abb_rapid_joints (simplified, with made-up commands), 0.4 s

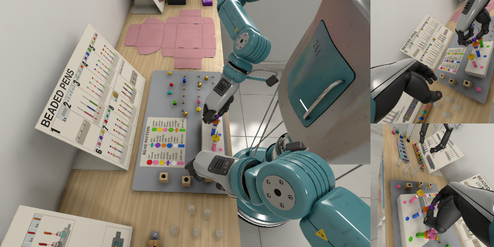R joints 71 20 -92 121 33 -76 64, 363 40 147, 0 0 -100, 77 64 0, 4, tips 18 32 106, 18 59 108, 6 43 71. L joints 94 79 -101 136 60 -50 36, 392 250 212, 0 0 -100, -87 50 0, 31, tips 15 -24 124, 24 -69 126, 6 -70 125. Torso joints 358. Base. Camera 438 398 660, 2 -55 -84, -100 -3 -1
T_ROB_R: MoveAbsJ [71.0,20.1,-91.6,121.3,32.9,-75.7,63.9], v10, fine, tool0;
T_ROB_R: g_MoveTo 4.1;
T_ROB_R: Set_thumb [17.7,32.1,106.3];
T_ROB_R: Set_index [18.2,59.1,108.0];
T_ROB_R: Set_middle [6.2,43.3,70.6];
T_ROB_L: MoveAbsJ [93.8,79.0,-100.6,135.6,60.4,-50.1,36.1], v10, fine, tool0;
T_ROB_L: g_MoveTo 30.5;
T_ROB_L: Set_thumb [15.1,-24.1,124.2];
T_ROB_L: Set_index [23.6,-69.4,125.6];
T_ROB_L: Set_middle [6.2,-69.8,125.4];
Set_torso [358.5];
Set_base [0.0,0.0,0.0];

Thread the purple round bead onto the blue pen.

T_ROB_R: MoveAbsJ [69.7,20.3,-92.6,120.2,31.0,-74.3,63.9], v40, fine, tool0;
T_ROB_R: g_MoveTo 6.5;
T_ROB_R: Set_thumb [17.7,30.1,106.3];
T_ROB_R: Set_index [18.1,61.2,108.1];
T_ROB_R: Set_middle [6.1,43.3,71.3];
T_ROB_L: MoveAbsJ [93.8,79.0,-100.6,135.6,60.3,-50.0,36.1], v10, fine, tool0;
T_ROB_L: g_MoveTo 31.3;
T_ROB_L: Set_thumb [15.2,-23.3,124.4];
T_ROB_L: Set_index [23.6,-69.8,125.6];
T_ROB_L: Set_middle [6.2,-69.8,125.3];
